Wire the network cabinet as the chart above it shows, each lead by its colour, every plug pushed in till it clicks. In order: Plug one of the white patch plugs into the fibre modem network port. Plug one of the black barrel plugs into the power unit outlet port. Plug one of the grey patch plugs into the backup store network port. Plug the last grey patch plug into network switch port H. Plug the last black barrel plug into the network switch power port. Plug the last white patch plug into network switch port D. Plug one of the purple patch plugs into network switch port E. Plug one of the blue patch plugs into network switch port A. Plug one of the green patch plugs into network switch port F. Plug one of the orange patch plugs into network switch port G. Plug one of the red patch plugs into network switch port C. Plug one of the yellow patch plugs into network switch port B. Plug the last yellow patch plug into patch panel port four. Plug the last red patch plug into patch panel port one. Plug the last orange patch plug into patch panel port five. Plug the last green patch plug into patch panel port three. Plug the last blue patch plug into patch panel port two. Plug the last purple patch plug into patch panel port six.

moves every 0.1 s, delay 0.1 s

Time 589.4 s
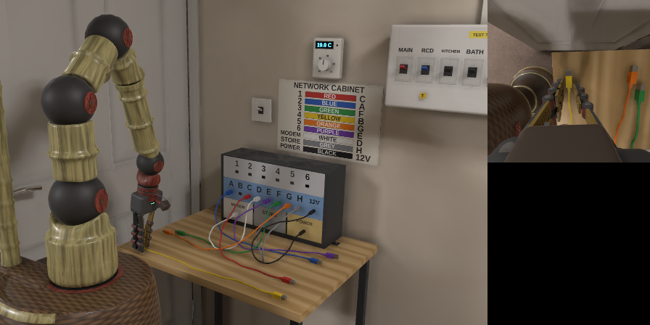C515 R419665615485598509557501582022e416505559

hold
hold
hold
hold
hold
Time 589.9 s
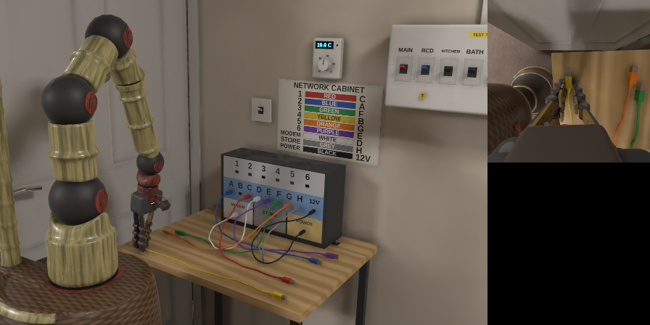C515 R419665615486599509557501582013e416505560

hold
R500498498
R500495498
R501491499e500495500
R502485500500502500500
